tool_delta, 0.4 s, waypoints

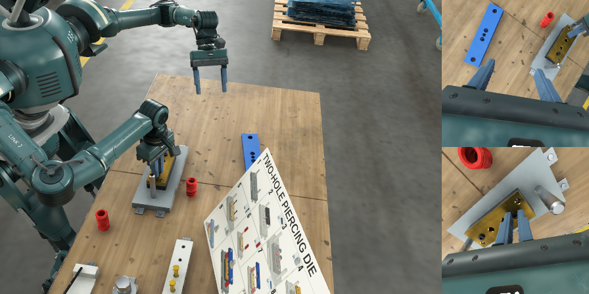R -138 853 862, 0 100 0, -54 0 -84, 11. L 10 712 1090, 13 84 -53, -97 0 -24, 72. Base. Camera 925, 4 66 75, 100 -6 0

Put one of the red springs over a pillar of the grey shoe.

R503499500501501602489 L500500500 B500500500
